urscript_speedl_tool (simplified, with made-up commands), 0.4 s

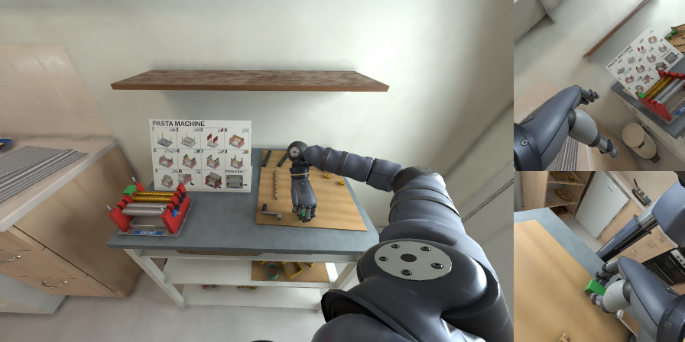R 168 506 386, 0 100 0, 16 0 -99, 17, tips 15 31 124, 24 63 125, 6 63 125, -10 40 62, -21 40 56. L -622 234 275, 11 93 36, -27 38 -89, 96, tips 15 12 123, 21 -106 124, 4 -106 125, -13 -107 122, -28 -104 102. Base. Head -33 39. Camera 546, 0 63 78, 100 0 0

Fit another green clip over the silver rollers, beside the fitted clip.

right: speedl(in_tool([-0.023, -0.004, -0.050, 0.02, -0.02, 0.09]), a=5)
right: rq_move(249)
right: set_thumb([0.000, 0.000, 0.000])
right: set_index([-0.002, -0.003, 0.000])
right: set_middle([0.000, 0.000, 0.000])
right: set_ring([0.000, 0.000, -0.007])
right: set_little([-0.001, 0.000, -0.005])
left: speedl(in_tool([0.000, 0.000, 0.000, 0.00, 0.00, 0.00]), a=5)
left: rq_move(0)
left: set_thumb([0.000, 0.000, 0.000])
left: set_index([0.000, 0.000, 0.000])
left: set_middle([0.000, 0.000, 0.000])
left: set_ring([0.000, 0.000, 0.000])
left: set_little([0.000, 0.000, 0.000])
set_base([0.000, 0.000, 0.000])
set_head([0.00, 0.00])
